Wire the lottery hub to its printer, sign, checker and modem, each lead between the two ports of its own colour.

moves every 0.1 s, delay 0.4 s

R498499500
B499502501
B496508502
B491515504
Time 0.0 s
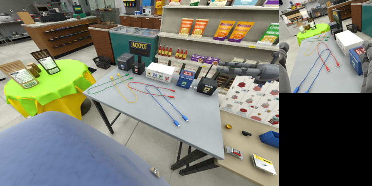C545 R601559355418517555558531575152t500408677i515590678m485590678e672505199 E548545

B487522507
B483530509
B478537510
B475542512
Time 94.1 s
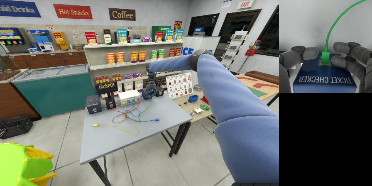C533 R529656467499600496408498461027t500474659i515524660m485524660e582533381 E486533

R503488467515518505500e556500477
R502494466514519506500
R501497467514519507500
R501499467512519508500
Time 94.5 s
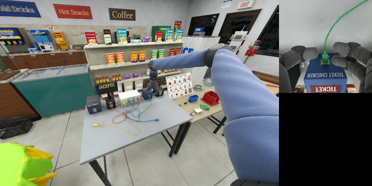C533 R530647459499600509403501475026t500475659i515524660m485524660e597526375 E486533

R502499467510520509500
R502500467508521509500e526511486
R501500467506521510500e522508487
R501500467504521510500
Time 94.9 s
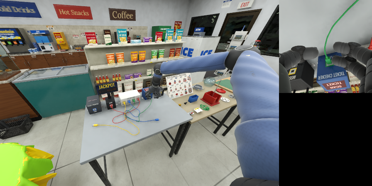C533 R531645446495595531400494502026t500475659i515524660m485524660e619526366 E486533

R502499467501521511500
R502499468498521510500
R502500468495522509500e508502495
R501500469492522509500e504500497
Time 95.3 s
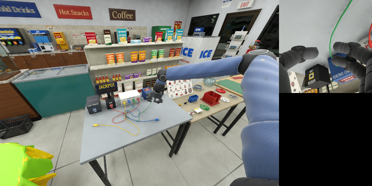C533 R532645432494590543408479532026t500475659i515524660m485524660e631530359 E486533

R501499469490521508500e502500498
R501501470488520506500
R501504471487520505500
R501509472485520503500
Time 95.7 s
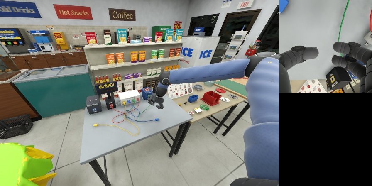C533 R533646417494591541430467563026t500475659i515524660m485524660e636532356 E486533

R501513475484519502500
R500518480485517501500e489507509
R501522484486516500500e490509509
R500522488488514499500e489512510
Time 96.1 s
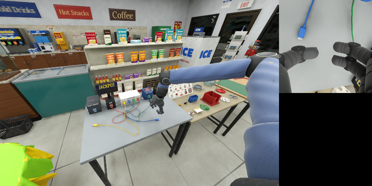C533 R535648404497597525455476586026t500475659i515524660m485524660e635532357 E486533

R500520491491510499500e492513508
R500516494495506500500e497510504
R500511495498503500500
hold
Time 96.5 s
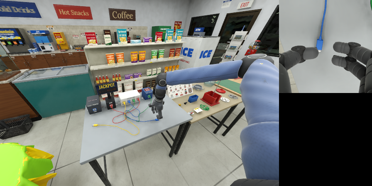C533 R535656398500600507476493597026t500475659i515524660m485524660e632534360 E486533

R499500499
hold
R499499499
hold
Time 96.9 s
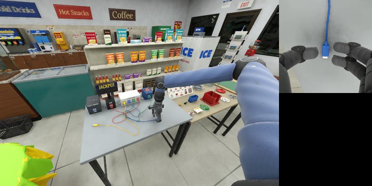C533 R535663395500600500484500599026t500475659i515524660m485524660e629539362 E486533

hold
R499504499t500503499i500499500m500499500
R498510499t500507497i500496498m500496498
R498512499t500503499i500499499m500498499
R499511499t500506497i500495498m500495498
R499508499500500501500t500509496i500492497m500493497
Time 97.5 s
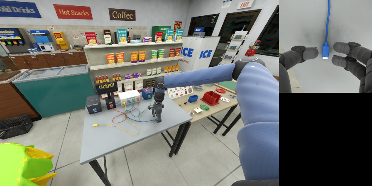C533 R535664395500600500484500599026t500475659i515524660m485524660e629539362 E486533

R499504499t500509496i500492497m500492497
Rt500494503i500502502m500502502
Rt500492504m500503503
Rt500491504m500504503
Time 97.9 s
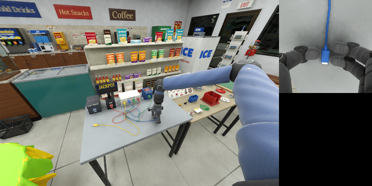C533 R535669395500600500484500599016t500481656i515520658m485520659e628542363 E486533

Rt500496501m500502501
Rt500506500i500496500m500496500
Rt500508500m500494500
Rt500506500i500495500
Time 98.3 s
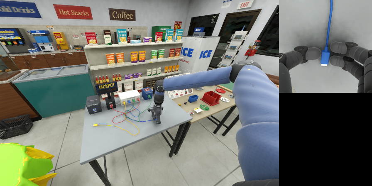C533 R535670395500600500484500599019t500478658i515519659m485520660e629543363 E486533

Rt500501500i500496501m500498500
Rt500498499i500496500m500500499
Ri500495500
Rt500499500i500495500
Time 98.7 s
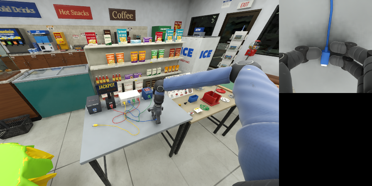C533 R535670395500600500484500599012t500482659i515516660m485517661e629543363 E486533

Ri500495500
Ri500495500
Rt500505498i500497498m500497499
Rt500515492i500489493m500488494
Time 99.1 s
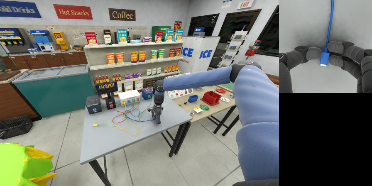C533 R535670395500600500484500599012t500480658i515512660m485518660e629543363 E486533

Rt500524485i500483488m500481490
Rt500525483i500480486m500479488
Rm500479488
Rt500525483i500479487
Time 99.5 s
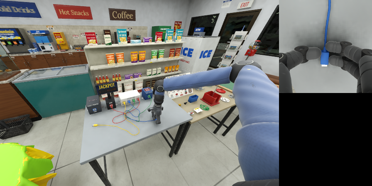C533 R535670395500600500484500599010t500481659i515509660m485517660e629543363 E486533

Rm500479488
hold
hold
R499495498
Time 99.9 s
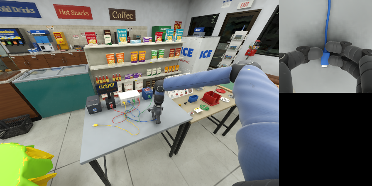C533 R535670395500600500484500599007t500483658i515509660m485516659e629543363 E486533

R499490498
R499481499
R499472499500499500500e502485496
R495462498503496500500
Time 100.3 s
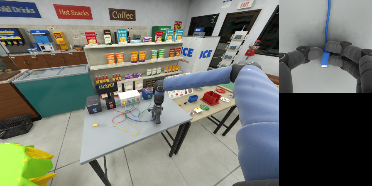C533 R535670395500600500484500599006t500484658i515509660m485516659e629543363 E486533

R488456497506492500500
R474461496510489501500
R460471495513486501500e483485508
R452485495514484502500e475490513
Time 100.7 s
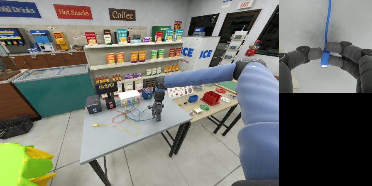C533 R535661395499600500482499598006t500484658i515509660m485516659e630538362 E486533

R449494495514484502500e472497516
R449500494514483502500e474502516
R450501493513482502500e474504515
R450500493512482502500e472506515
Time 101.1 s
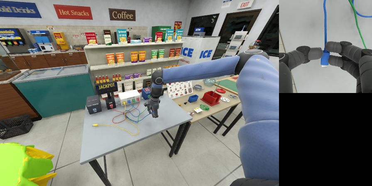C533 R522646394496599516465483592006t500484658i515509660m485516659e627530362 E486533

R450499494512482502500e473507514
R450500495511481500500e469508515
R449501495509480499500e468508514
R447500495507480498500e467506513
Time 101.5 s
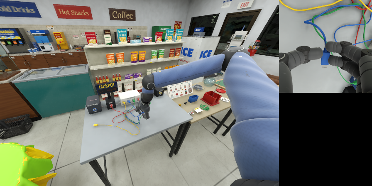C533 R500646393487593533444466575006t500484658i515509660m485516659e613528370 E486533

R448500495506480497500e467505511
R448499495504479496500e464503510
R447499496502479495500e461502509
R447498496500480493500e458498508
